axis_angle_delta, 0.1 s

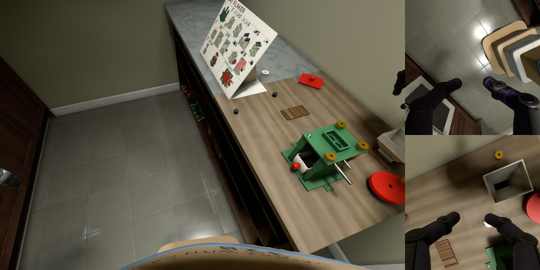R 423 -637 201, 4 -24 -97, -97 22 -10, 35, tips 0 -26 146, 0 25 146. L 271 333 256, 0 0 -100, -41 -91 0, 30, tips 0 24 146, 0 -23 146. Base. Camera 91 -10 571, 59 -7 -80, -13 -99 0

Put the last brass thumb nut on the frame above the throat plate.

right position: -3.3 -4.2 -2.8; rotation: -0.31 0.17 0.94 10.4; gripper: 3.5; thumb: 0.0 0.0 0.0; index: 0.0 0.0 0.1
left position: -0.1 -0.1 0.0; gripper: 3.0; thumb: 0.0 0.0 0.0; index: 0.0 0.0 0.0
